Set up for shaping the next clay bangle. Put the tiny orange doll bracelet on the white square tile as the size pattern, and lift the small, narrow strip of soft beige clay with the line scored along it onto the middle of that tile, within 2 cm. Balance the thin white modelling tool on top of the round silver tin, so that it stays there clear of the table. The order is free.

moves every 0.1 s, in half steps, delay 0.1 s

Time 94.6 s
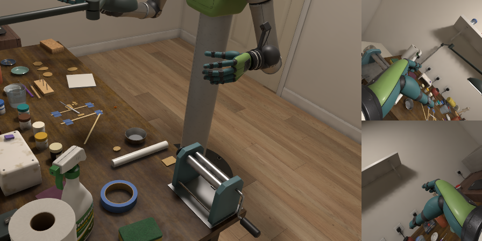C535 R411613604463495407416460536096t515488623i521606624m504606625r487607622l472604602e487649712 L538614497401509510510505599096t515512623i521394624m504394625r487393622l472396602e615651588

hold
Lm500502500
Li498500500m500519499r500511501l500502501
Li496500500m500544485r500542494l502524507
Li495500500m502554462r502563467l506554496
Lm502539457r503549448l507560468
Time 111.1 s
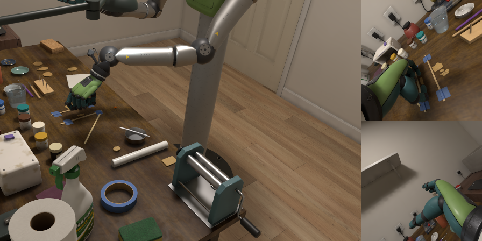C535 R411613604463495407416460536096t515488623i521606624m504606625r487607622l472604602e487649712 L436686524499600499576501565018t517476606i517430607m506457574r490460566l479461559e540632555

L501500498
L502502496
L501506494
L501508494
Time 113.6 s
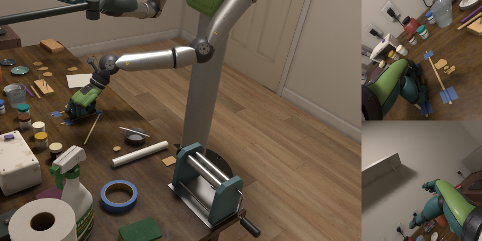C535 R411613604463495407416460536096t515488623i521606624m504606625r487607622l472604602e487649712 L436692520499600499576501565017t517476606i517431607m506457574r490460566l479461559e538632555

Lt501497500i501505500
Li501505500
Lt500498500
Lt500498500
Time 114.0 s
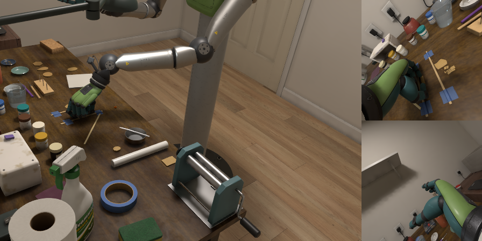C535 R411613604463495407416460536096t515488623i521606624m504606625r487607622l472604602e487649712 L436692520499600499576501565009t518471606i518437607m506457574r490460566l479461559e538632555

Lt500497500
Lt500500499i500502499
Lt500498498i500504498m500500497r500500497l500500498
Lt500498499i500504499
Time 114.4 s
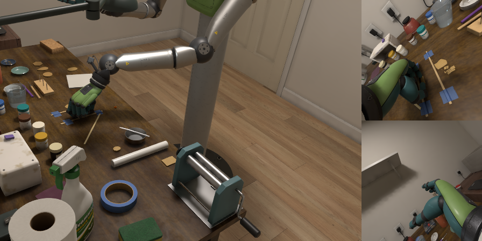C535 R411613604463495407416460536096t515488623i521606624m504606625r487607622l472604602e487649712 L436692520499600500576501565006t517469606i518439607m506457574r490460566l479461559e538632555

L500496500m500500497r500500497l501500497
L500490500t500498500i500503500m500500497r500500497
L500484500m500500497l501499498
L500480500m500500497r500500497l500500498
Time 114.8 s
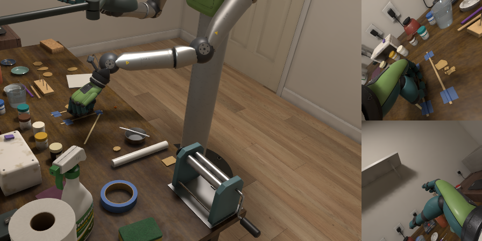C535 R411613604463495407416460536096t515488623i521606624m504606625r487607622l472604602e487649712 L436690520499600499576501565001t517466605i519443606m506457569r490460562l479461556e539631555

L500476500t500501501i499495501m500500506r500500505l500500503
L500474500l500500503
L498484499r500499504l500500503
Lr500500501l500500502
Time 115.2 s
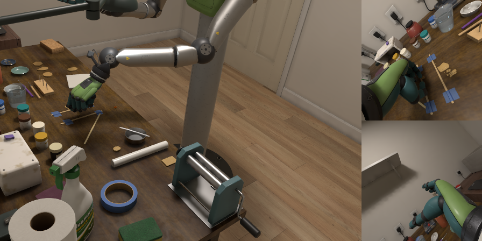C535 R411613604463495407416460536096t515488623i521606624m504606625r487607622l472604602e487649712 L436685520499600499576501565004t517467606i518439607m507457574r490460565l479460558e540631553

hold
L500500500
hold
hold
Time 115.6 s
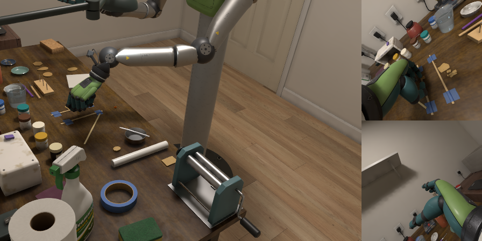C535 R411613604463495407416460536096t515488623i521606624m504606625r487607622l472604602e487649712 L436685520499600500576501565004t517467606i518439608m507457574r490460566l479461560e539631553

L501484512497500505500
L499468524496502513500
L497468541494506521500
L496476558491508527500t500498500i500502500
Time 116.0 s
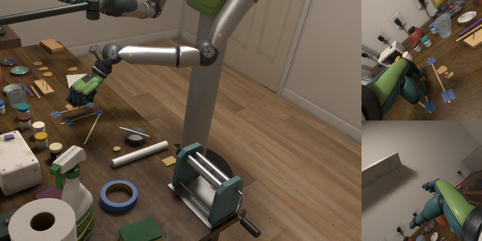C535 R411613604463495407416460536096t515488623i521606624m504606625r487607622l472604602e487649712 L435681523492600497576508564004t517467606i518439608m507457574r490460566l479461560e542633553

L492484579489512526500t500495500i500505500
L490490589489516522500
L488498597492520512500i500505500
L485500602494522504500i500505500e499512524
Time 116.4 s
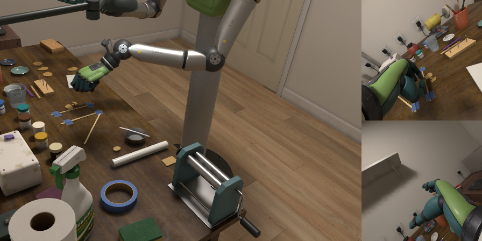C535 R411613604463495407416460536096t515488623i521606624m504606625r487607622l472604602e487649712 L433678540474596491579526555000t517462606i518443608m507457574r490460566l479461560e551641559

L483502603495522497500i501505500e489506522
L483504601496520494500t500499500i501505499e479502525
L483508592502518483500t500497500i501505499
L483512579507514472500t500496500i500505499
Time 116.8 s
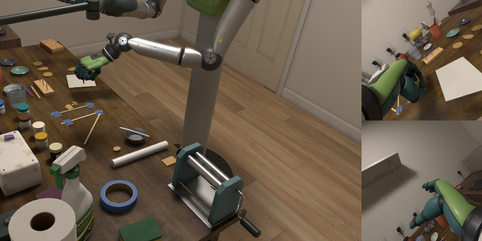C535 R411613604463495407416460536096t515488623i521606624m504606625r487607622l472604602e487649712 L429679563476597492588525541000t517461606i519449608m507457574r490460566l479461560e549643564

L484516568508510470500t500496500i500504499
L487518558507506477500t501495499
L490518542505502485500t501494499
L495516529e480490508
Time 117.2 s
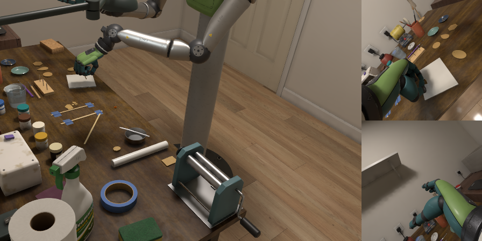C535 R411613604463495407416460536096t515488623i521606624m504606625r487607622l472604602e487649712 L427682577495600498593506536000t517460608i519449609m507457574r490460566l479461560e538640570

L496508516501500498500t501494499e490492497
Lt501498498i501502498
Lt501495496i501505496m500500498r500500499l500500499
Lt501494496i501506496m500500497r500500497l500500497
Li501506496m500500497l501500497
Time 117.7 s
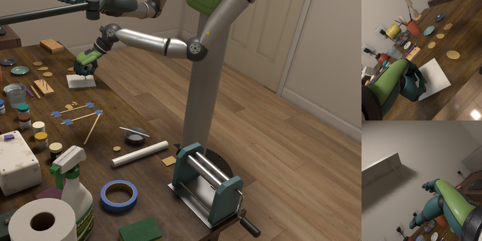C535 R411613604463495407416460536096t515488623i521606624m504606625r487607622l472604602e487649712 L426684580496600499593504536000t517459607i519449609m507457574r490460566l479461559e535638571

Lm500500497r500500497
Lm500500497r500500497l501499498
Lm500500497l500500498
Lm500500497r500500497l500500498
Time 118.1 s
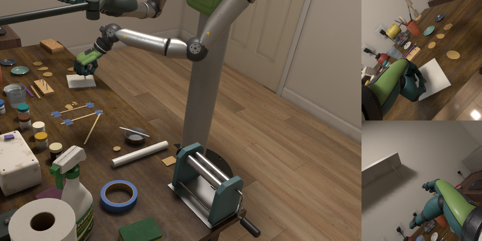C535 R411613604463495407416460536096t515488623i521606624m504606625r487607622l472604602e487649712 L426684580496600499593504536000t517459607i519449608m507457569r490460561l479460555e535638571

Lm500500497l500500498
Lm500500497r500499498l500499498
Lm500499498
L497504501m500499498l500499499
L494506499r499499499e491490491
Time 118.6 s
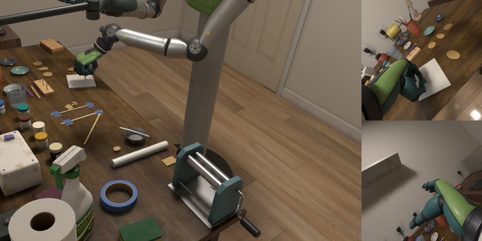C535 R411613604463495407416460536096t515488623i521606624m504606625r487607622l472604602e487649712 L426684580496600499593504536000t517459607i519449608m507456565r490459558l479459553e535638571

L491506500e488486488
L492506498r500499499e489488490
L493506501
L492506498
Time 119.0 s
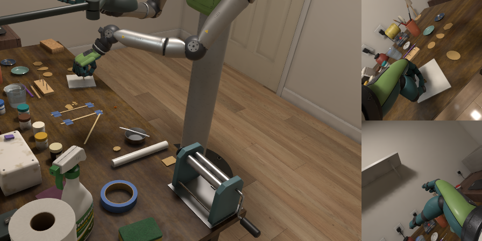C535 R411613604463495407416460536096t515488623i521606624m504606625r487607622l472604602e487649712 L425685580496600499593504536000t517459607i519449608m507455564r490458558l478459552e533636569

L491506500
L491504500e489488495
L492506498e487486489
L492506498e488486492
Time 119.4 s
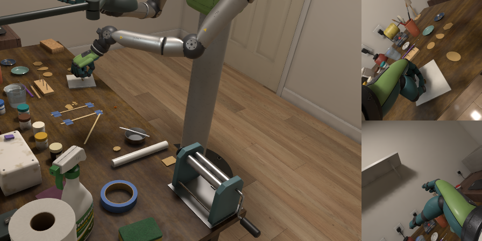C535 R411613604463495407416460536096t515488623i521606624m504606625r487607622l472604602e487649712 L423686580496600499593504536000t517459607i519449608m507456564r490458557l478459552e531635569

L491506500e489488495
L493506501e488488496
L494508499e488488496
L494508499e490490497
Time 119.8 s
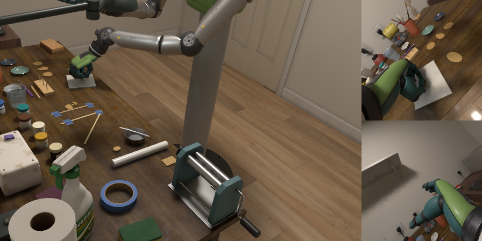C535 R411613604463495407416460536096t515488623i521606624m504606625r487607622l472604602e487649712 L421688579496600499593504536000t517459607i519449608m507455564r490458557l478459552e529632568

L496508500e490490497
L496508500e491490496
L496510498e493490496
L498512499e495492497
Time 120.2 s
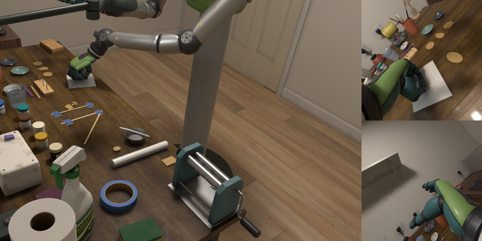C535 R411613604463495407416460536096t515488623i521606624m504606625r487607622l472604602e487649712 L420690579496600498593504536000t517459607i519449608m507455564r490458557l478459552e527630567

L500500500e502502501
L503498499
hold
hold
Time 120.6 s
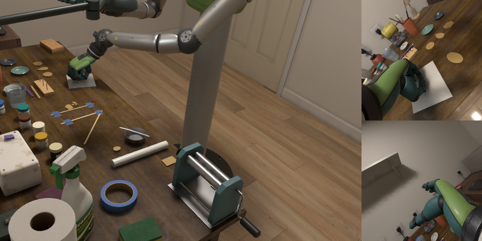C535 R411613604463495407416460536096t515488623i521606624m504606625r487607622l472604602e487649712 L420690579496600499593504536000t517459607i519449608m507456564r490458557l478459552e527629567

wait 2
L498500499
L495502497t501496498i501504498m500500502r500500502l501500501e491488496
L493502496t501503499i500496499m500503504l501501504e488484492
L493500496t501501500i500497500m499501505r500500505l501503505e489486495
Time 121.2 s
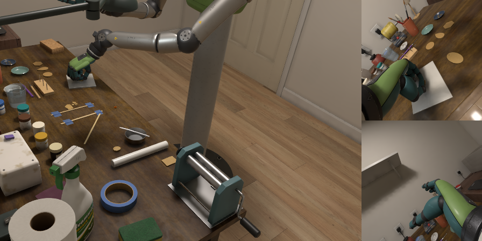C535 R411613604463495407416460536096t515488623i521606624m504606625r487607622l472604602e487649712 L419690579496600498593504536000t517459607i519449608m507456565r490458558l479459553e526628567

L494500499t501507500i499492500m499500506r500501504l500501505e490488497
L494500499t500512502i498490500m500499506l500501504e490488497
L496500498t500513502r500500502l500500502
L498500499t500510499r500500502
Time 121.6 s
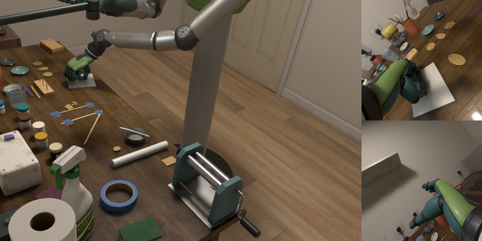C535 R411613604463495407416460536096t515488623i521606624m504606625r487607622l472604602e487649712 L418690578496600498593504536005t518468607i518439608m506457573r490459563l479461559e524626565

L501494498
L500486500r500500502e497490487
L500474500t500497499r500501501
L498468499t500495500r500501501
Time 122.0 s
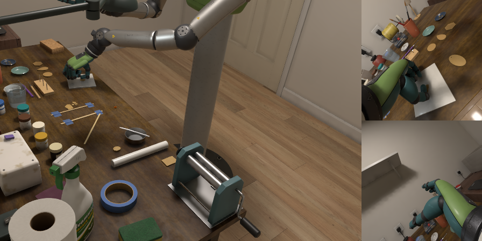C535 R411613604463495407416460536096t515488623i521606624m504606625r487607622l472604602e487649712 L418688578496600498593504536014t518475606i518436608m507457574r490459565l479461559e524624564

L500480500501502498500
Lt500498501
L500498500500500500500
hold
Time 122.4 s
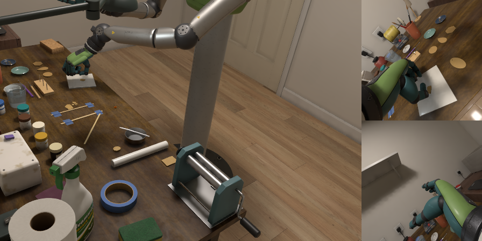C535 R411613604463495407416460536096t515488623i521606624m504606625r487607622l472604602e487649712 L418684578497600499593503536009t518470606i518436608m507457574r490460566l479461559e523623562

L500498500t500503500i500497500
L504486497
L509472491
L524468478498504499500
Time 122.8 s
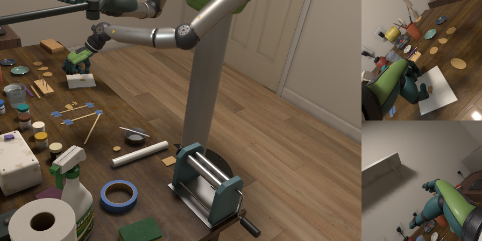C535 R411613604463495407416460536096t515488623i521606624m504606625r487607622l472604602e487649712 L418682578496600499593504536013t518473606i518434608m507457574r490460566l479461559e524623561

L540472469496508498500
L559482458494518499500
L570492452489526499500e566494425
L571498450487530498500e568486426
